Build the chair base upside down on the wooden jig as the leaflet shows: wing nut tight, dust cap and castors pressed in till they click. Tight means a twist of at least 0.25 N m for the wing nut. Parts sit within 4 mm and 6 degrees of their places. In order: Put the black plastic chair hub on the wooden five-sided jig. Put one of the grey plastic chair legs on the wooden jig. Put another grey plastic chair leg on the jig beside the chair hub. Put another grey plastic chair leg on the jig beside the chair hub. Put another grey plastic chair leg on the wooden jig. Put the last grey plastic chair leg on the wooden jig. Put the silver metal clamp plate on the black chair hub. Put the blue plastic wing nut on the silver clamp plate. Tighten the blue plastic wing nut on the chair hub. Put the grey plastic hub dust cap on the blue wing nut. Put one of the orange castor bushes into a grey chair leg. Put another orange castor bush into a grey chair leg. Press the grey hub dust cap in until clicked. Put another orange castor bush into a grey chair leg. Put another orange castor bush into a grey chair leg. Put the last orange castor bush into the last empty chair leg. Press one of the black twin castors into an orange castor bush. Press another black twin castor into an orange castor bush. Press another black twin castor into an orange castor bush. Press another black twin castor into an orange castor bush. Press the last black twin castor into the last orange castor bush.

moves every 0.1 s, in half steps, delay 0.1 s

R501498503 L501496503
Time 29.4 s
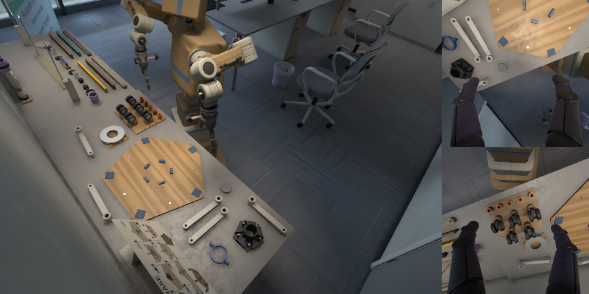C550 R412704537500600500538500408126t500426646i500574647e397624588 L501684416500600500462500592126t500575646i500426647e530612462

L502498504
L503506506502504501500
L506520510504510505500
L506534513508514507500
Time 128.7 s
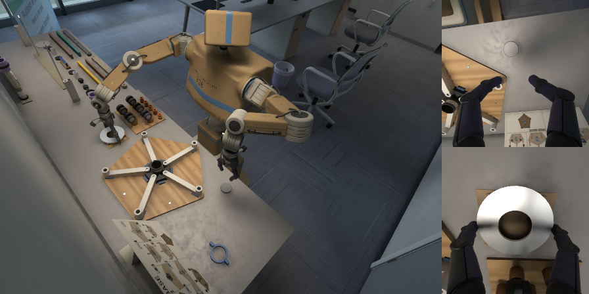C550 R367761483500600500430500571126t500427646i500571647e405667519 L525719396500600500564500423047t500532646i500468646e576634392

R502498504
Rt500510503i500484504
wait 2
R502476504
R502452504
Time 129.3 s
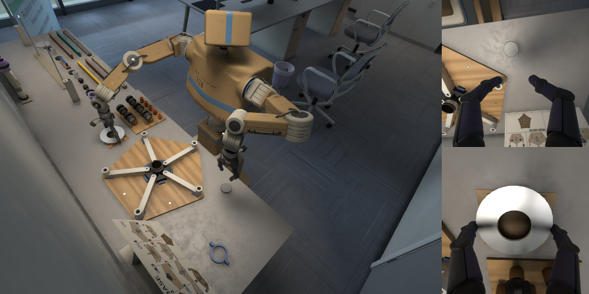C550 R367761483500600500430500571126t500426646i500570647e405667519 L525719396500600500564500423047t500532646i500468646e576634392

R507422504
R513398501
R527386493501502498500
R543400486
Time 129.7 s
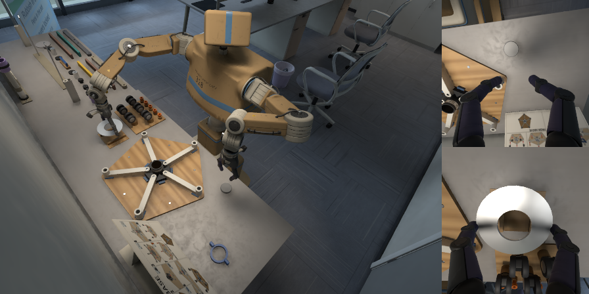C550 R369743482499600499430500571126t500426646i500570647e402654523 L525719397500600500564500423047t500532646i500468646e576634392

R559434479
R565470476
R550500483
R526516492
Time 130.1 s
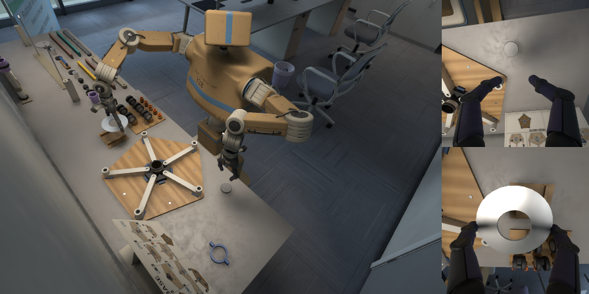C550 R379731477500600500430500572126t500426646i500570647e404643524 L525719396500600500564500423047t500532646i500468646e576634392

R510514499498502499500
hold
hold
hold
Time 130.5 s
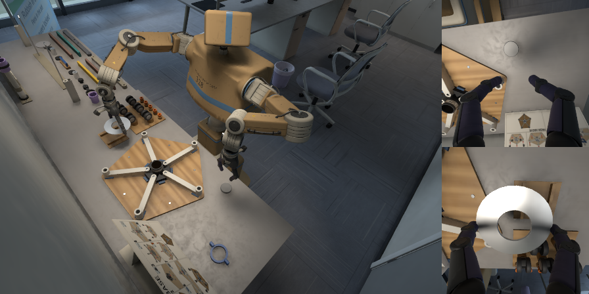C550 R383734475500600500431500573126t500426646i500570647e403645523 L525719396500600500564500423047t500532646i500468646e576634392

hold
B500507499
R502498504 B500519500
B500531501
B500542501
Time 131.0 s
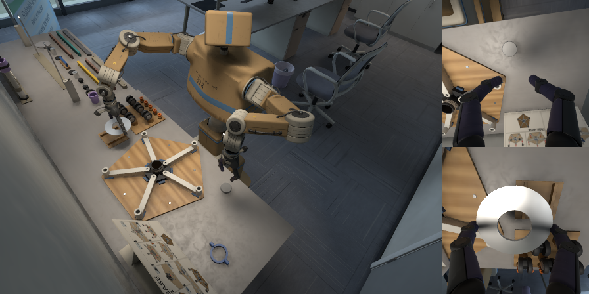C550 R383734475500600499431501573126t500426646i500570647e406645521 L526719395501600500564500423047t500532646i500468646e578634389

B500551501
B499558501
B499561501
B500561501
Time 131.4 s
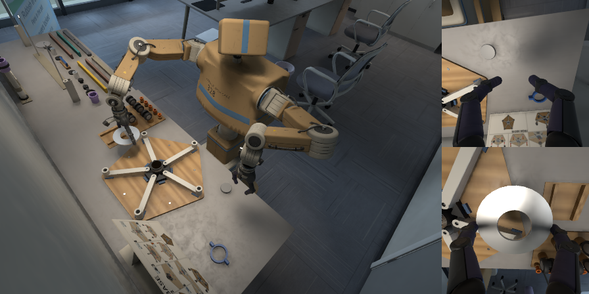C550 R401734457500600499431501572126t500426646i500570647e421645505 L543719378500600500564500423047t500532646i500468646e594634374

B500558502
B499552502
B499544501
Rt500509503i500483504 B500534500
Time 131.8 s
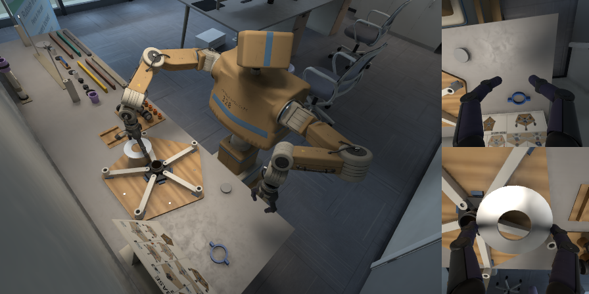C550 R419734437500600500431500572126t500426646i500570647e439645486 L562719359500600501565500424047t500532646i500468646e612634356

B500521500
hold
hold
hold
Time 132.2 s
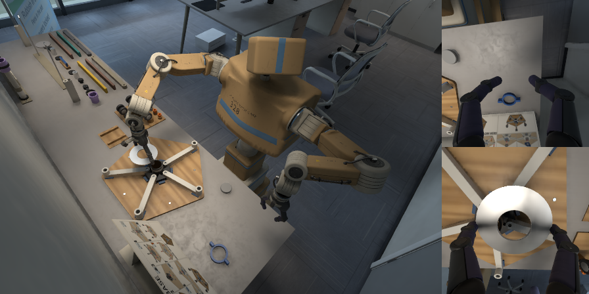C550 R426734430500600500431500572126t500426646i500569647e446645479 L569719352500600500565500424047t500532646i500468646e618634349

hold
hold
hold
hold
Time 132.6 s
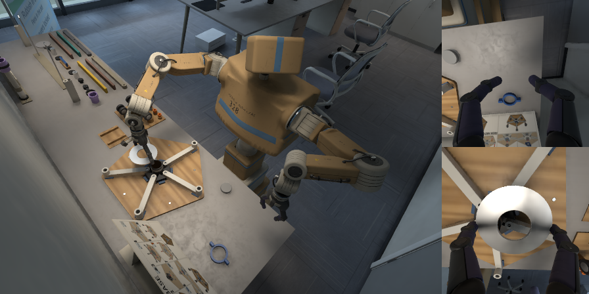C550 R426734431500600500431500572126t500426646i500569647e446645479 L568719353500600500565500424047t500532646i500468646e619634349

hold
R515498497
R532498489
R547502479
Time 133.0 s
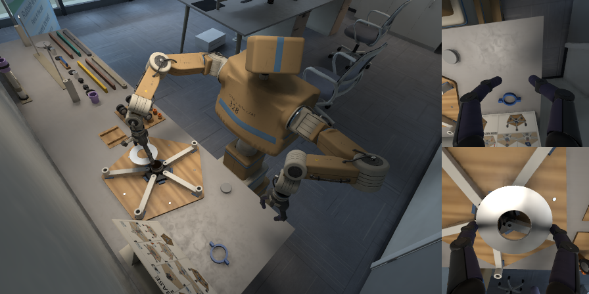C550 R427734430500600500431500572126t500426646i500569647e446644479 L568719353500600500565500424047t500532646i500468646e619634349

R559510475
R556522475
R543530482
R526530492
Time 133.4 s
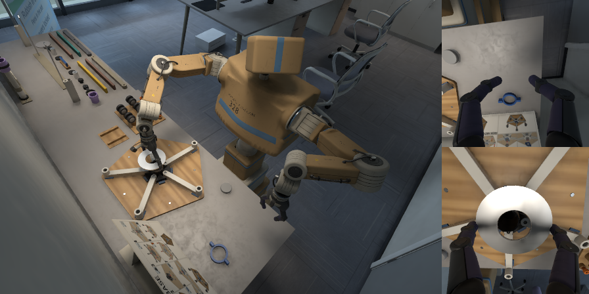C550 R438737425500600500431500572126t500426646i500569647e448646475 L568719353500600500565500424047t500532646i500468646e619634349

R510522499
R502512504
hold
hold
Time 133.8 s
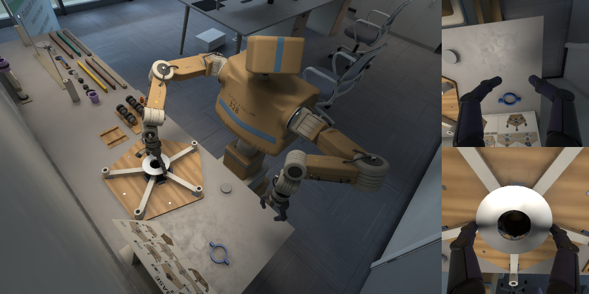C550 R441743423500600500431500572126t500426646i500569647e449650473 L568719353500600500565500424047t500532646i500468646e619634349

R501496503
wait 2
R501496503
R500496500
hold
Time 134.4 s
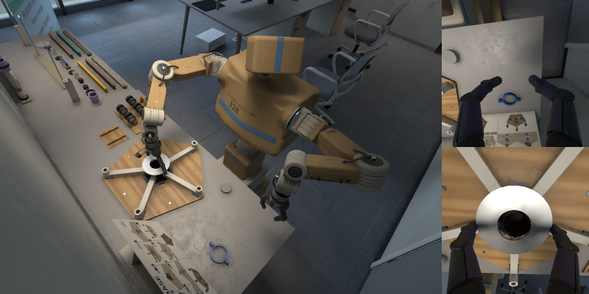C550 R441743423500600500431500572126t500426646i500569647e449650473 L568719353500600500565500424047t500532646i500468646e619634349

hold
hold
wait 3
R501500510
R501504514502502501500
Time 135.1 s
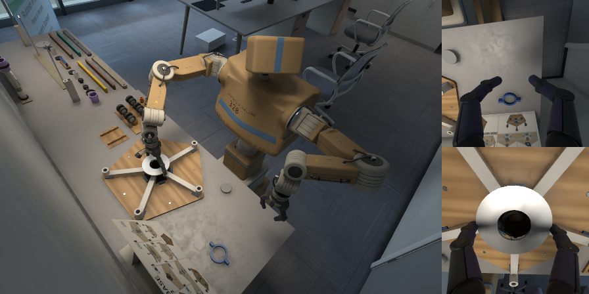C550 R441743423500600500431500572126t500426646i500569647e449650472 L568719353500600500565500424047t500532646i500468646e619634349

R500506512
R501510505
R502516504
R502522504
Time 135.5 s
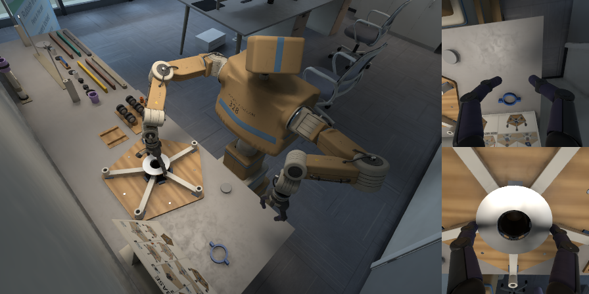C550 R441745424500600500431499573126t500426646i500569647e449651473 L568719353500600500565500424047t500532646i500468646e619634349

R501526503
R500526504
R500520504
R501514503
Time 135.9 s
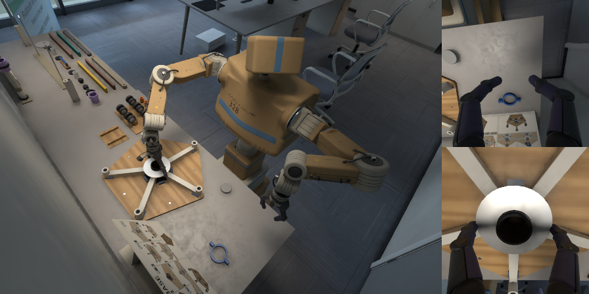C550 R441751424500600501431499573126t500426646i500569647e449655472 L568719353500600500565500424047t500532646i500468646e619634349

R501506503
R501500503
hold
hold
Rt500505502i500491503
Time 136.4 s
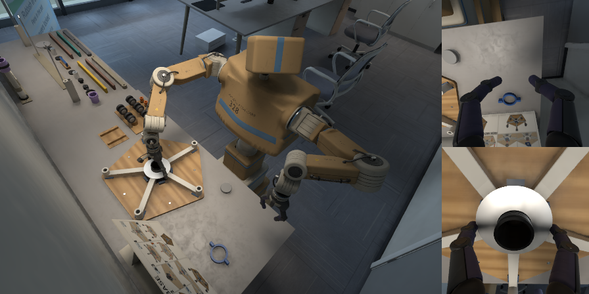C550 R441753424500600500431500573126t500426646i500569647e449657471 L568719353500600500565500424047t500532646i500468646e619634349

Rt500501500i500500501
Rt500498499i500502500
Rt500496498i500504499
Rt500490495i500511495
Rt500489493i500515492
Rt500493496i500511494
R501490503t500498499i500505497 L497496501500496500500t500509500i500491500
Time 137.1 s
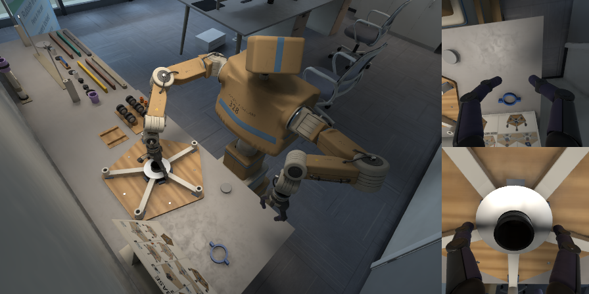C550 R441753424500600500431499573126t500418642i500577645e449657471 L568719353500600500565500424047t500532646i500468646e619634349

R500472504 L485498494500484500500t500521500i500479500
R500450507 L467498485500470500500t500524500i500476500
R501422514500496500500t500501500 L448498474500450500500t500517500
R501402526500492500500 L434500466498434499500
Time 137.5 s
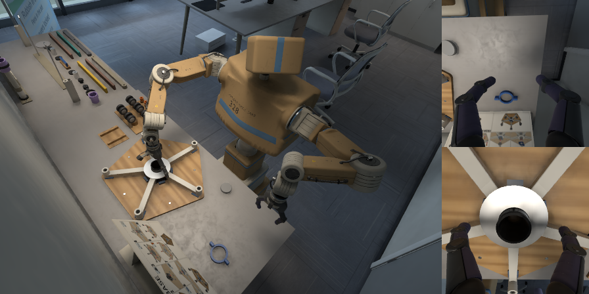C550 R441749424500600500431499573126t500414640i500585640e449653473 L566719351500600501571500430072t500545646i500456647e615634348

R504394549500484500500 L424506460497424501500
R505400570501476498500 L419510457497420501500
R503418593501470498500 L417516456497418501500e409512504
R504438607503466499500 L417526456497418501500
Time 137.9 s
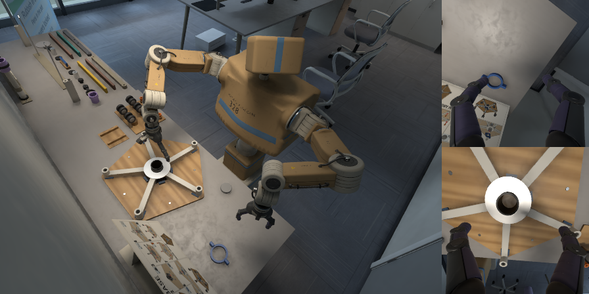C550 R441726434499600499423499564126t500415640i500585640e444637485 L548721341501600501598499481097t500557646i500443646e598635347

R504456619504462498500e487460601 L417538456496418502500
R507470622504460498500e495466604 L420552455496420502500
R508484623504460498500e497484607 L432570462496432502500
R509494619504460498500 L446582470496446502500
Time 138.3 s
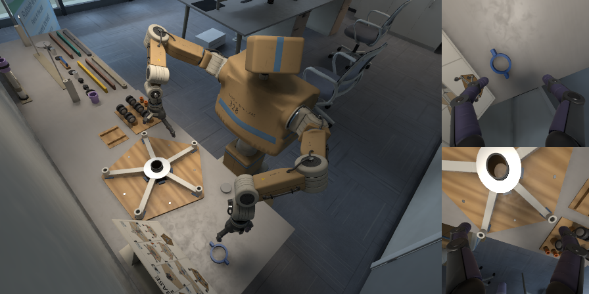C550 R442716458499600499408499540126t500415640i500585640e441628510 L530730331501600501591498542097t500557646i500443646e577642350

R507502599504466498500 L467576481496464502500
R506508580503472499500 L484568488497480501500
R505514554501482498500 L494552494499492502500
R504518533503490499500 L501534498
